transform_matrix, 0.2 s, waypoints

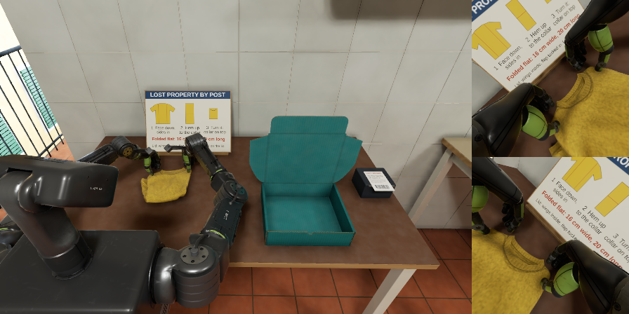R 684 -71 825, -3 9 -100, 95 32 0, 31, tips 15 24 124, 21 70 125, 4 70 125, -13 70 122, -28 72 109. L 662 76 826, -2 -9 -100, -96 27 -1, 31, tips 15 -24 124, 21 -70 125, 4 -70 125, -12 -70 122, -28 -72 109. Base. Camera -243 -308 1572, 80 1 -60, 1 -100 -1
right matrix: -0.319 0.947 -0.029 0.684 0.943 0.320 0.093 -0.071 0.098 0.003 -0.995 0.825; gripper: 0.031; thumb: 0.015 0.024 0.124; index: 0.021 0.070 0.125; middle: 0.004 0.070 0.125; ring: -0.013 0.070 0.122; little: -0.028 0.072 0.109
left matrix: -0.267 -0.963 -0.018 0.662 -0.959 0.268 -0.094 0.076 0.096 -0.007 -0.995 0.826; gripper: 0.031; thumb: 0.015 -0.024 0.124; index: 0.021 -0.070 0.125; middle: 0.004 -0.070 0.125; ring: -0.012 -0.070 0.122; little: -0.028 -0.072 0.109
base: 0.000 0.000 0.000

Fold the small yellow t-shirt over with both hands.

right matrix: -0.321 0.947 -0.027 0.684 0.942 0.322 0.088 -0.072 0.092 0.003 -0.996 0.820; thumb: 0.015 0.025 0.124; middle: 0.004 0.069 0.125; ring: -0.012 0.070 0.122; little: -0.028 0.071 0.109
left matrix: -0.280 -0.960 -0.020 0.662 -0.956 0.281 -0.087 0.076 0.090 -0.005 -0.996 0.820; gripper: 0.030
